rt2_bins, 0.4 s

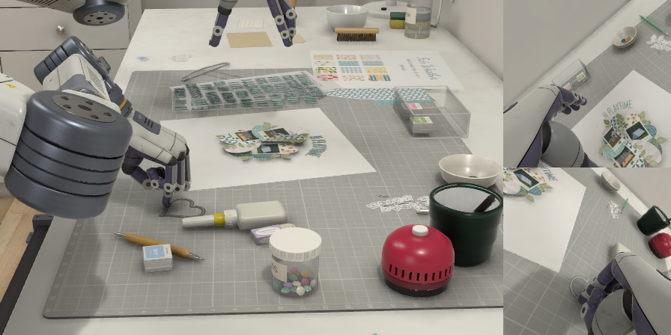R 424 3 757, 2 1 -100, 100 0 2, 0, tips 21 44 80, 17 51 125, 6 44 75, -10 41 66, -22 38 60. L 556 239 924, 0 0 -100, -100 0 0, 96, tips 15 12 123, 21 -106 124, 4 -106 125, -13 -107 122, -28 -104 102. Camera 525 -983 1239, 2 91 -40, 100 -3 -1

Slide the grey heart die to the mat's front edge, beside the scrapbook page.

0 96 178 127 128 128 128 255 128 128 128 128 127 128 128 128 128 128 128 128 128 128 128 128 128 128 128 128 128 0 128 128 128 128 128 128 128 128 128 128 128 128 128 128 128
